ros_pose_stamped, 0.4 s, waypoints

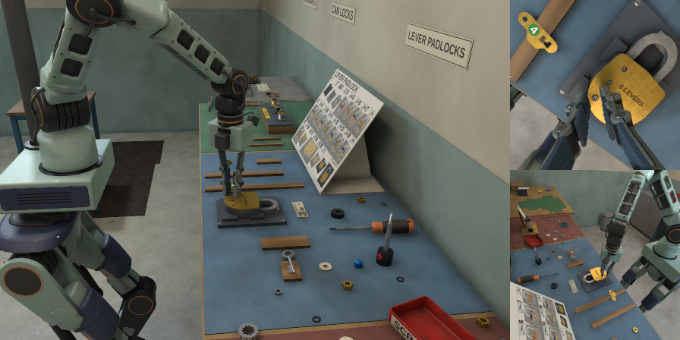R 428 -35 61, 1 0 -100, 83 -56 1, 17. Base. Camera 362 -1042 590, 11 90 -43, 99 -12 1
pose: {position: {x: 0.4281, y: -0.0353, z: 0.0607}, orientation: {x: 0.884, y: 0.468, z: 0.004, w: 0.001}}
gripper: {position: 0.0170}
base: {forward: 0.0000, left: 0.0000, turn_left: 0.000}

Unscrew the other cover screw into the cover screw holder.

pose: {position: {x: 0.4280, y: -0.0353, z: 0.0597}, orientation: {x: 0.884, y: 0.468, z: 0.005, w: 0.001}}
gripper: {position: 0.0090}
base: {forward: 0.0000, left: -0.0002, turn_left: 0.000}
